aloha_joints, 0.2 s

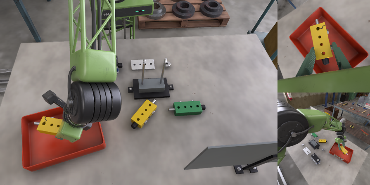R joints 9 46 76 -34 69 -61, 942 -268 74, -20 -50 -84, -93 37 0, 48. Torso joints 631. Base. Camera 1205 -108 638, -52 13 -85, 21 98 3
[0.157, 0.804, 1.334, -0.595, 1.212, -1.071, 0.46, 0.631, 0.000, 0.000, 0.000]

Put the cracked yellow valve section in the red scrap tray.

[0.155, 0.810, 1.337, -0.604, 1.211, -1.062, 0.37, 0.631, 0.000, 0.000, 0.000]
